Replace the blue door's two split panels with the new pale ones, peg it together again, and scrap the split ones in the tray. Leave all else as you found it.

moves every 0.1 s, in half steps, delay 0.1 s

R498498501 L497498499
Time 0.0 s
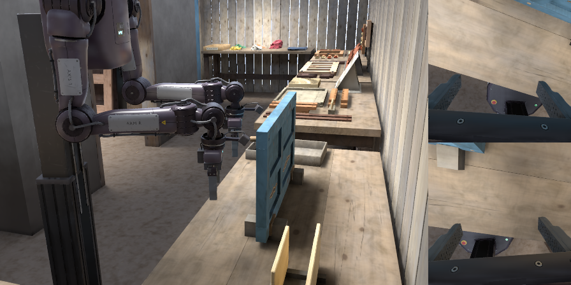C518 R498623524500600500493500400110e407568515 L517623611500600500493500400110e428567627

L492498503
R497500499 L480498506
L464500511
L451500517
L451498517
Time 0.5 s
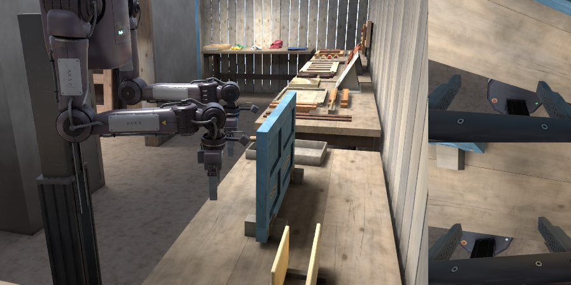C518 R498623524500600500493500400110e407568515 L512623612500600500493500400110e424568628

L463498512
L478500507
L492500503
hold
hold
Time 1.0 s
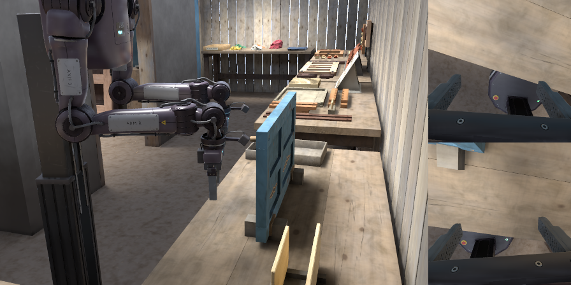C518 R498623524500600500493500400110e408568515 L505623615500600500493500400110e416568629

hold
hold
hold
L496498500
hold
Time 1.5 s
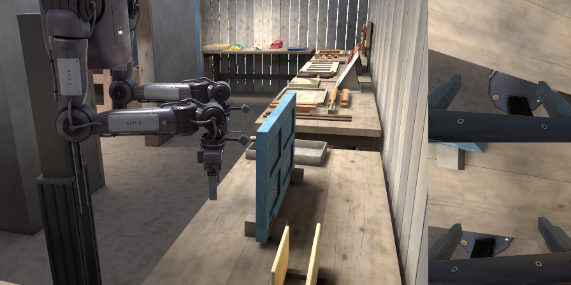C518 R498623524500600500493500400110e407568515 L505623615500600500493500400110e416568629

hold
L497498499
R498504501 L497504499
R498516501e503518501 L497518499e502518499
R497532499e503536501 L497534499e502536499
R499546498e503544501 L498544501e502544499
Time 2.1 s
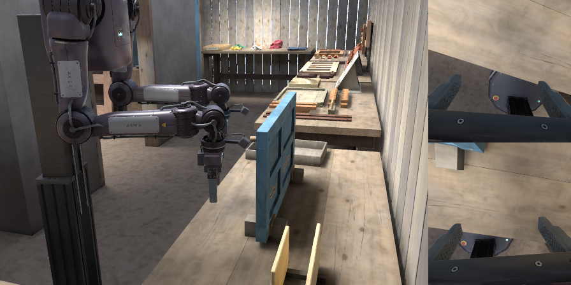C518 R498626524500600500493500400110e408569515 L505626615500600500493500400110e415569629

R500550500e503542501 L500550500e503542498
R498544501e503540501 L500544500e504540500
R498538501e503540501 L498538501e503540501
R497534499e503540501 L498532501e503540501
R497522499e502538499 L497522499e503538501
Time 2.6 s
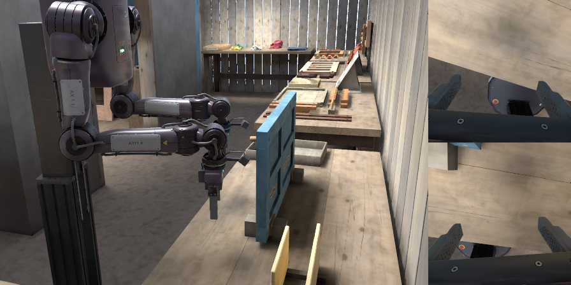C518 R498639524500600500493500400110e408581515 L505639615500600500493500400110e415580629

hold
hold
hold
hold
hold
B500501500
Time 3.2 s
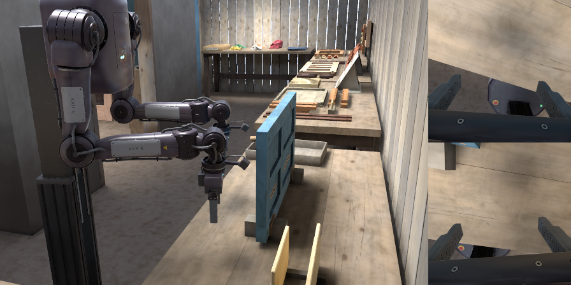C518 R498641524500600500493500400110e408585515 L505641615500600500493500400110e415585629

B501506498
B503515495
B506524492
B508532489
B509540487
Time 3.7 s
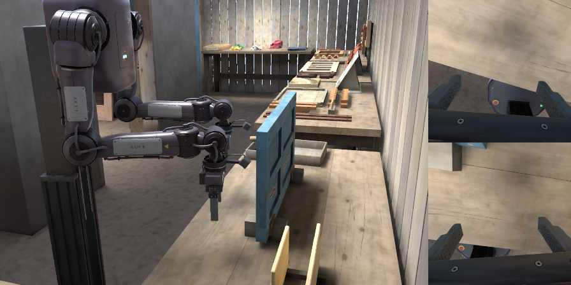C518 R499641529500600500491500400110e409585520 L507640620500600500491500400110e418585635

B511546485
B512551483
B514556481
B514559480
B515562479
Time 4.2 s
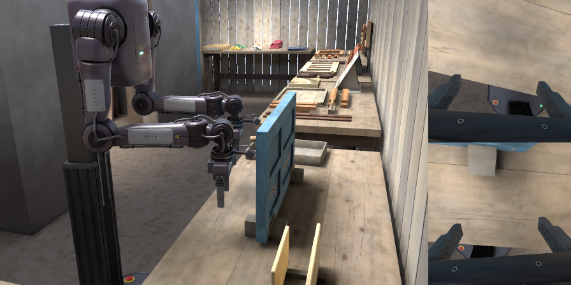C518 R504641547500600500485500401110e414585546 L518641637500600500485500401110e430585659

B515563478
B515563478
B515562479
B514559481
B513556482
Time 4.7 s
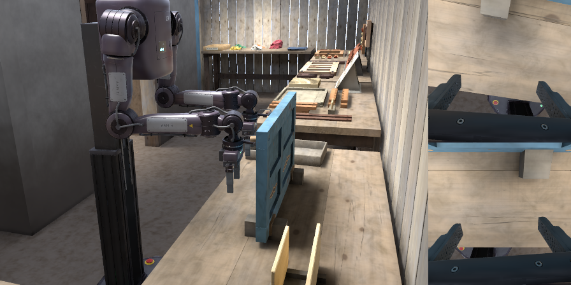C518 R513641573500600500477500403110e423585578 L535641662500600500477500403110e449585690

B512551483
B511546484
B509539486
B508532489
B506524492
